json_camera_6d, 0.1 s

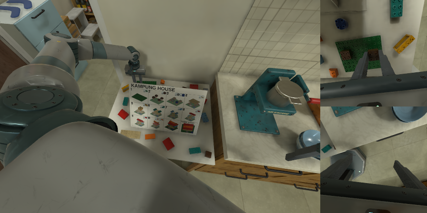R 516 212 442, 0 52 85, 83 48 -30, 128. L -161 -167 973, 0 52 85, -100 -3 2, 31. Base. Head 34 58. Camera 799, 0 -52 -85
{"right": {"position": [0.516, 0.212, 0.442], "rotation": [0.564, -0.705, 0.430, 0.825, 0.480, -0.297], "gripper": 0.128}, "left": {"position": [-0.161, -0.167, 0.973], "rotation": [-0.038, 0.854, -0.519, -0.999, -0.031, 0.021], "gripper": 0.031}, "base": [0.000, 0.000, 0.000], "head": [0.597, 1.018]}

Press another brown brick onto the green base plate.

{"right": {"position": [0.516, 0.213, 0.442], "rotation": [0.564, -0.705, 0.430, 0.825, 0.481, -0.296], "gripper": 0.128}, "left": {"position": [-0.160, -0.165, 0.975], "rotation": [-0.040, 0.855, -0.517, -0.999, -0.033, 0.021], "gripper": 0.021}, "base": [0.000, 0.000, 0.000], "head": [0.598, 1.018]}
